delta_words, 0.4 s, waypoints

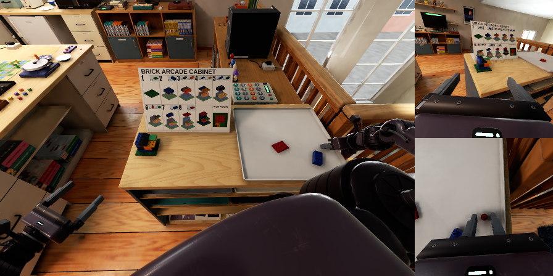R 551 591 428, -5 87 48, 100 0 9, 31. L -380 486 175, 36 19 91, 93 0 -37, 110. Base. Head -31 51. Camera 616, 0 78 63, 100 0 0

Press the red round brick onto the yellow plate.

R right 0 close 28 L right 0 B500500500 E500500
